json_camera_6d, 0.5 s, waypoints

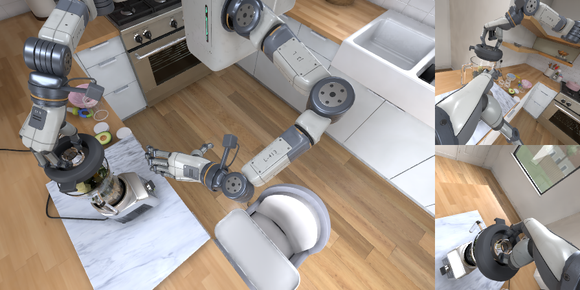R -350 23 517, -8 50 86, -36 79 -49, 28, tips 15 23 124, 25 66 126, 6 67 125, -10 43 56, -22 42 51. L -104 1 606, -25 -44 86, 97 -6 25, 96, tips 15 37 106, 21 -130 107, 4 -131 108, -12 -131 104, -31 -125 83. Camera 1825, 1 -51 -86
{"right": {"position": [-0.350, 0.023, 0.517], "rotation": [0.928, 0.352, -0.121, -0.364, 0.791, -0.491], "gripper": 0.028, "thumb": [0.015, 0.023, 0.124], "index": [0.025, 0.066, 0.126], "middle": [0.006, 0.067, 0.125], "ring": [-0.010, 0.043, 0.056], "little": [-0.022, 0.042, 0.051]}, "left": {"position": [-0.104, 0.001, 0.606], "rotation": [0.053, -0.898, -0.436, 0.966, -0.064, 0.249], "gripper": 0.096, "thumb": [0.015, 0.037, 0.106], "index": [0.021, -0.130, 0.107], "middle": [0.004, -0.131, 0.108], "ring": [-0.012, -0.131, 0.104], "little": [-0.031, -0.125, 0.083]}}

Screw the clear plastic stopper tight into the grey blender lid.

{"right": {"position": [-0.353, 0.030, 0.516], "rotation": [0.924, 0.362, -0.124, -0.374, 0.782, -0.499], "gripper": 0.014, "thumb": [0.017, 0.046, 0.117], "index": [0.021, 0.051, 0.121], "middle": [0.006, 0.057, 0.122], "ring": [-0.010, 0.043, 0.056], "little": [-0.022, 0.042, 0.050]}, "left": {"position": [-0.104, 0.001, 0.606], "rotation": [0.054, -0.898, -0.437, 0.966, -0.064, 0.250], "gripper": 0.096, "thumb": [0.015, 0.037, 0.106], "index": [0.021, -0.130, 0.107], "middle": [0.004, -0.130, 0.108], "ring": [-0.012, -0.131, 0.105], "little": [-0.031, -0.125, 0.084]}}
